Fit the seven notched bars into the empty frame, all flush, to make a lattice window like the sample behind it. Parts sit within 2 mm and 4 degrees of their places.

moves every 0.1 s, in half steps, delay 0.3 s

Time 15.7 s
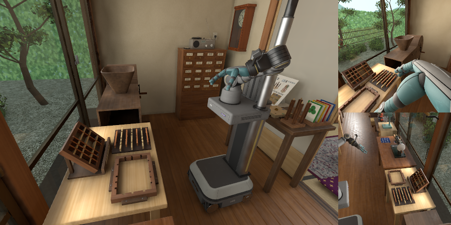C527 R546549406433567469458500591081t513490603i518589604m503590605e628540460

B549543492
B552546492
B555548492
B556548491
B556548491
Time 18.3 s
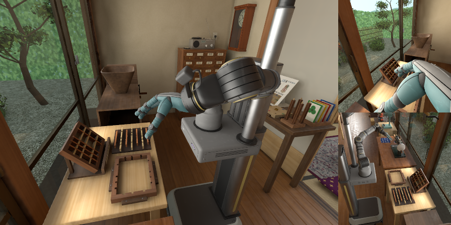C527 R483549331430567474465500594081t513490604i518588605m503589605e570540380

R436408566502490510500t500511500i500489500m500488500
R432410575504492509500t500513500i500489500m500488500
R431414582504492509500t500512500i500489500m500488500
R433420589508492509500t500511500i500488500m500488500
R434426593507492507500t500510500m500489500
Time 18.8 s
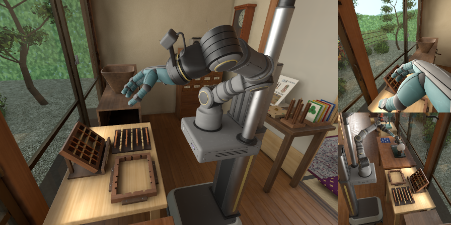C527 R473534340429564470460498591049t513508605i518570606m503570605e569533384

R435434599509494506500t500503500i500494500m500495500
R434442604509496506500t500504500i500496500m500496500
R435450609511496506500t500500499m500499500
R438456613511496504500t500501500e480464541
R438466617513496503500t500501500m500499500e478464543
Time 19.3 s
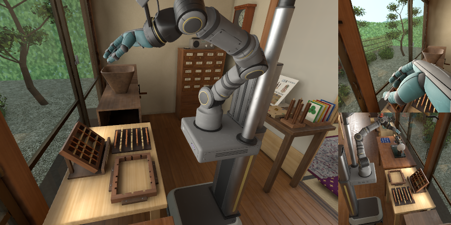C527 R457515362427561469454490588019t513523605i518555606m503554605e564523393

R439474619515496501500i500499500
R441486620516498501500t500502500
R442492622516498499500t500502500
R446502624516496499500
R448510625518496496500i500501500
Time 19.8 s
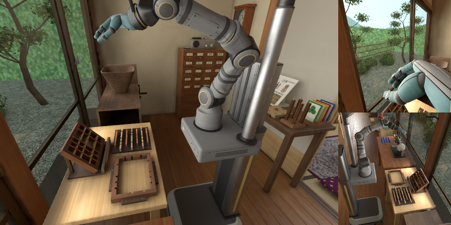C527 R443507387427563473451480585016t513524605i518552606m504553606e559515402

R450522625519496494500
R452530622519496492500
R456540621519496492500
R460546621519496492500
R465556616520494490500
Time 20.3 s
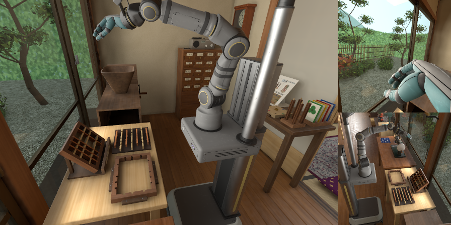C527 R433508412429567479449471581014t513526605i518553606m504552605e554511410

R468564613520494488500
R471572608520492488500
R474578603520490486500
R477586599520490486500
R483592593519488484500
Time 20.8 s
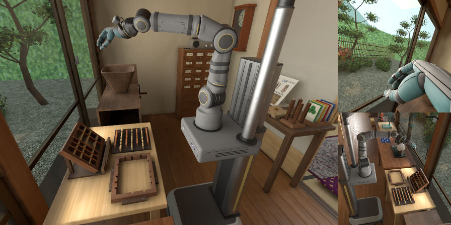C527 R424519439435575487443463573014t513526605i518553606m504552605e548507421

R488600588519488484500
R492604581519486484500
R497608574519484484500
R502612567517484482500
R509618562517482482500
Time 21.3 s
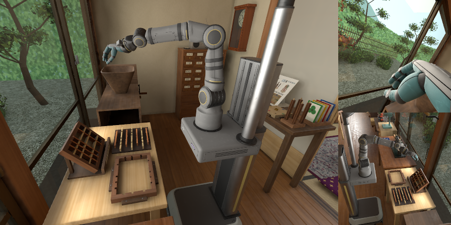C527 R420542463447584495431460561014t513526605i518553606m504552605e540507438

R511620555517480482500
R518622547515480483500
R522624538513478483500
R526626529513478483500
R531626522513476483500e459518517
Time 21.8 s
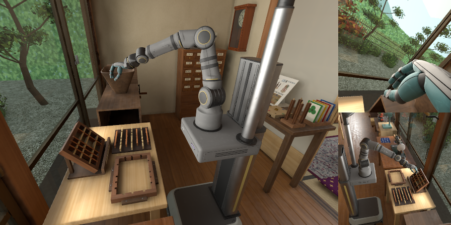C527 R421568477459591500419463545014t513526605i518553606m504552605e534510450

R536626515511474483500e458520515
R541624510509474484500
R547624502509472484500
R552620493507472484500
R556618486505470487500
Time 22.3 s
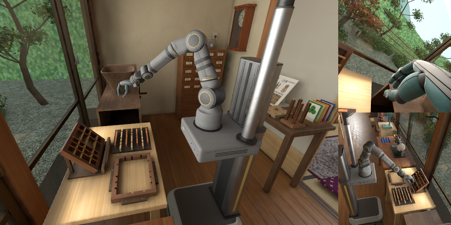C527 R429596483470596503408471525014t513526605i518553606m504552605e525514455

R559616480503470487500
R564612473502470489500
R565602468502472489500
R546570476501480494500
hold
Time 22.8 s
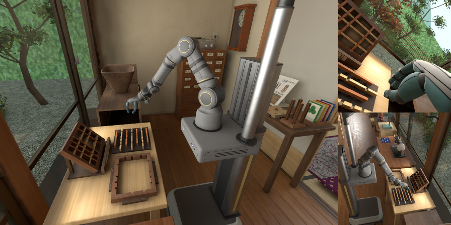C527 R441624481480598502402480502014t513526605i518553606m504552605e518521462

hold
R500500500
hold
R504504497500498500500
R522526487500490498500
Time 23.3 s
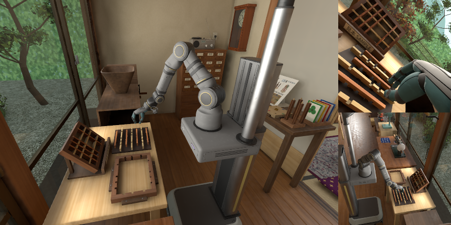C527 R449635477484599500402484491014t513526605i518553606m504552605e515525465

R542550475497482496500
R545554472497482495500
R534542477497486496500
R518522488
hold
hold
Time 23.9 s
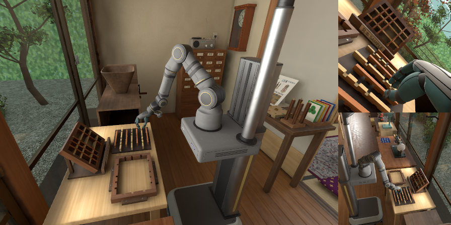C527 R456643473486599497403486481014t513526605i518553606m504552605e513528468

hold
R496510501
R494522501
R492536502
R492542502
R494540501502502500500
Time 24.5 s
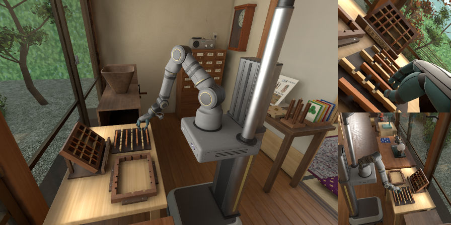C527 R457645472486599497403486480014t513526605i518553606m504552605e513529469

R498534500
R500528500
R500524500
hold
R498506500
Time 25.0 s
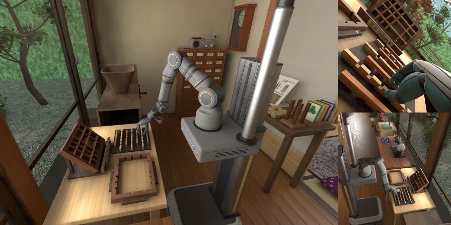C527 R456654473486599498403486481014t513526605i518553606m504552605e508537471

hold
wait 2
Rt500505500i500494500m500494500
hold
Rt500505500i500493500
Rt500505500i500493500m500494500
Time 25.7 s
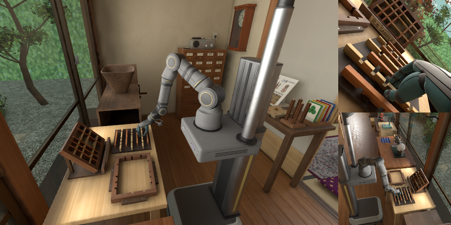C527 R456657473486599498403486481014t513526605i518553606m504552606e507539472

Rt500502499i500498499m500499499
Rm500499499
R500498500
R500492500
R500482500
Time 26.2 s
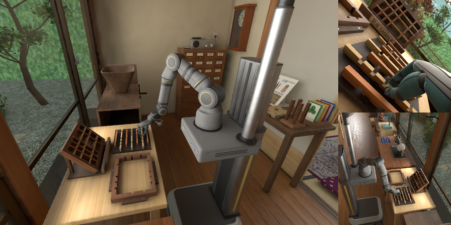C527 R455656473486599498403486481005t513529605i518547606m503547606e507539472

R500472500
R500466500
R500466500
R500474500
hold
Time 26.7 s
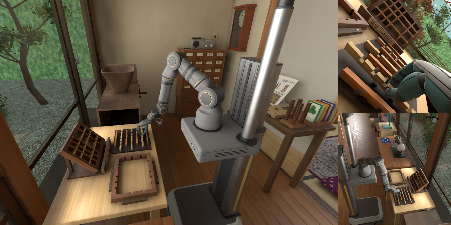C527 R456653473486599498403486481006t513529604i518547605m503547606e509535471

hold
hold
R498490490
R498480478
R497476447
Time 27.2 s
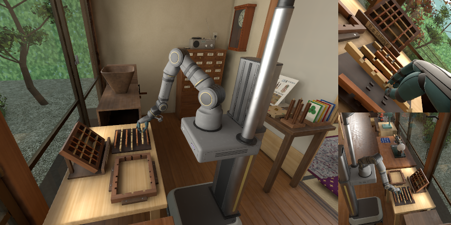C527 R456649473486599498403486481006t513529604i518547605m503547606e510533470

R498478419502500498500
R496486391503498495500
R495492376503498493500
R495498368503498493500
R497498368503498493500
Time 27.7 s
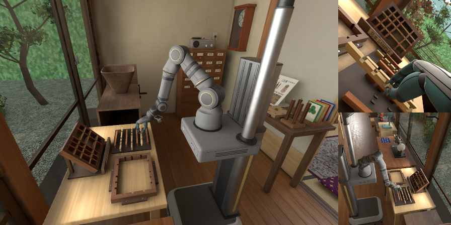C527 R455645463487599498403487481006t513529604i518547605m503547606e510529465

R497498368505498493500
R495498368505498493500
R495500368505500495500
R495500368503500495500
R497502368503500495500
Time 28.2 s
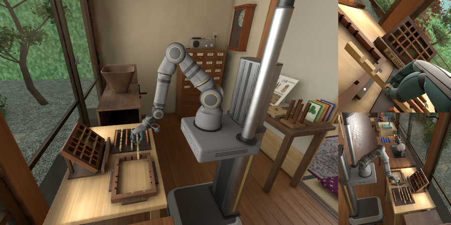C527 R455645430493600501403493479006t513529604i518547605m503547606e505524443

R498504372503498493500
R497512384503498495500
R497520407
R498528441
R498528472
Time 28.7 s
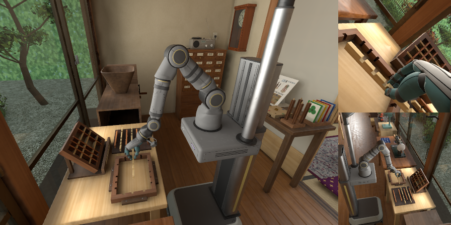C527 R454646402497600504403498478006t513529604i518547605m503547606e504526421

R498520492
hold
hold
hold
hold
